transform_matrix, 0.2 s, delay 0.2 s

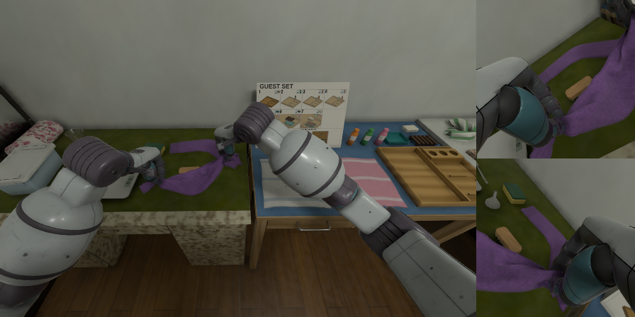R 712 44 896, 3 4 -100, 86 51 5, 0, tips 21 53 150, 28 72 154, 5 65 152. L 608 267 895, 5 0 -100, -100 1 -5, 0, tips 23 -52 152, 30 -71 155, 6 -66 153. Base. Head 0 46. Camera 216 0 1394, 70 0 -72, 0 -100 0
right matrix: -0.511 0.859 0.034 0.712 0.859 0.510 0.037 0.044 0.014 0.048 -0.999 0.896; gripper: 0.000; thumb: 0.021 0.053 0.150; index: 0.028 0.072 0.154; middle: 0.005 0.065 0.152
left matrix: -0.007 -0.999 0.045 0.608 -1.000 0.007 0.002 0.267 -0.003 -0.045 -0.999 0.895; gripper: 0.000; thumb: 0.023 -0.052 0.152; index: 0.030 -0.071 0.155; middle: 0.006 -0.066 0.153
base: 0.000 0.000 0.000
head: -0.002 0.800

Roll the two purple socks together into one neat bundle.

right matrix: -0.504 0.863 0.033 0.712 0.864 0.503 0.031 0.044 0.010 0.044 -0.999 0.897; thumb: 0.026 0.077 0.139; index: 0.029 0.050 0.145; middle: 0.006 0.060 0.150
left matrix: -0.008 -0.999 0.040 0.608 -1.000 0.008 0.003 0.267 -0.004 -0.040 -0.999 0.898; thumb: 0.026 -0.079 0.140; index: 0.029 -0.046 0.145; middle: 0.007 -0.059 0.149
